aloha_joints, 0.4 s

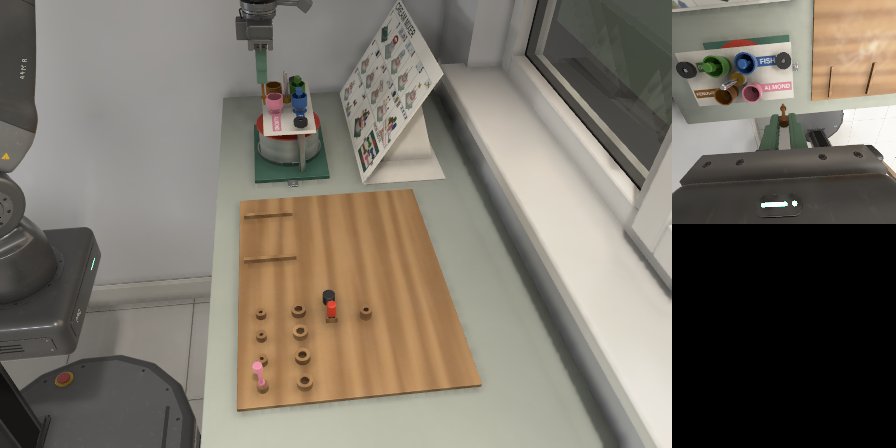R joints -40 37 65 0 81 40, 526 302 248, -4 -3 -100, 0 -100 3, 13. Torso joints 458. Base. Camera 541 -761 773, 10 74 -66, 99 -12 0
[-0.692, 0.643, 1.126, 0.002, 1.420, 0.696, 0.12, 0.458, 0.000, 0.000, 0.000]

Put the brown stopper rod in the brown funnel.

[-0.797, 0.786, 0.852, 0.011, 1.557, 0.801, 0.08, 0.458, 0.000, 0.000, 0.000]
